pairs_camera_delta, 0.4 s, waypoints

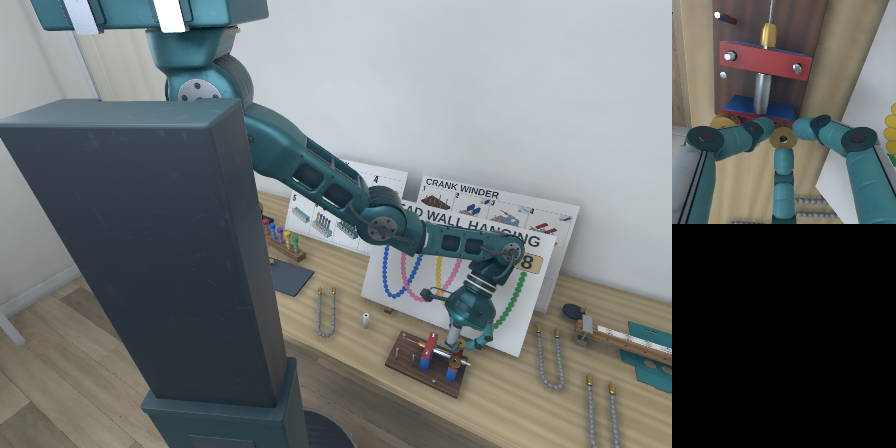R 284 268 769, 2 83 55, 76 -37 53, 20, tips 0 -19 153, 15 9 152, -16 9 152. Base. Camera 738, -3 -83 -56

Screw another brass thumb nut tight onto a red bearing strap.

position x=+0 y=+0 z=+0 rotation rx=-0.3 ry=-14.3 rz=-9.6 grip=+1 thumb thumb_x=+0 thumb_y=-1 thumb_z=+0 index index_x=+1 index_y=+0 index_z=+0 middle middle_x=-1 middle_y=+0 middle_z=+0 | base forward=+0 left=+0 turn_left=+0.0
